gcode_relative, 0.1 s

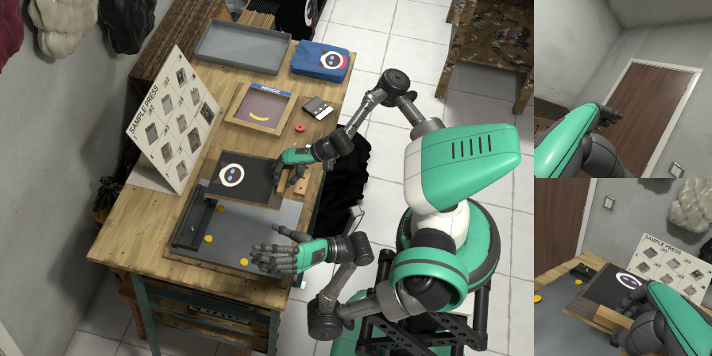R 497 -60 176, 22 27 -94, 97 0 23, 15, tips 15 32 124, 24 62 125, 6 62 125, -10 43 56, -22 41 51. L 450 326 457, 99 -12 -9, -15 -89 -44, 96, tips 15 12 123, 21 -106 124, 4 -106 125, -13 -107 122, -28 -104 102. Base. Camera 284 1076 1640, 14 -61 -78, -96 -27 4

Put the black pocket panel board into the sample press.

T1 G91 G1 X-9.2 Y21.4 Z-3.4 A0.0 B0.0 C0.0 S0.0
